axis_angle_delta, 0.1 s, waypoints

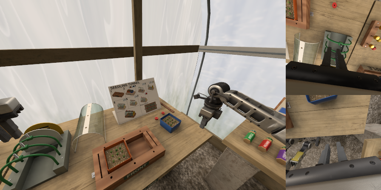R 440 -398 167, -1 1 -100, 49 -87 -2, 20. L 401 370 293, 1 0 -100, -34 94 -1, 14. Base. Head -10 29. Camera 130 -15 558, 86 -15 -49, -17 -99 0

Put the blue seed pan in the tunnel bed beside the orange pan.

right position: 3.4 2.0 -1.5; rotation: 0.02 0.00 -1.00 25.6
left position: 0.0 0.0 0.1; rotation: 0.34 0.93 0.14 0.6
base: 0.0 0.0 0.0
